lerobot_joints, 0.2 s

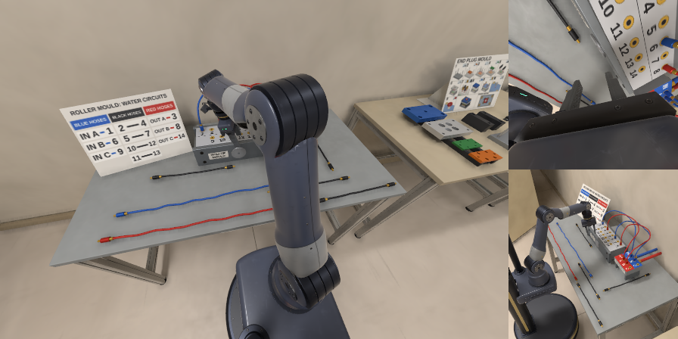R joints -18 32 67 -15 81 -52, 546 100 982, 7 -25 -97, 95 -29 14, 46. Torso joints 404. Base. Head -11 50. Camera 16 139 1425, 62 -13 -77, -20 -98 0
{"j1.pos": -18.2, "j2.pos": 32.1, "j3.pos": 67.4, "j4.pos": -15.1, "j5.pos": 81.4, "j6.pos": -51.6, "grip.pos": 42, "t1.pos": 404.3, "forward.pos": 0.0, "left.pos": 0.0, "turn_left.pos": 0.0, "pan.pos": -11.4, "tilt.pos": 50.5}

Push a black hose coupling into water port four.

{"j1.pos": -23.7, "j2.pos": 33.5, "j3.pos": 68.7, "j4.pos": -20.7, "j5.pos": 81.1, "j6.pos": -52.3, "grip.pos": 42, "t1.pos": 404.3, "forward.pos": 0.0, "left.pos": 0.0, "turn_left.pos": 0.0, "pan.pos": -11.4, "tilt.pos": 50.5}
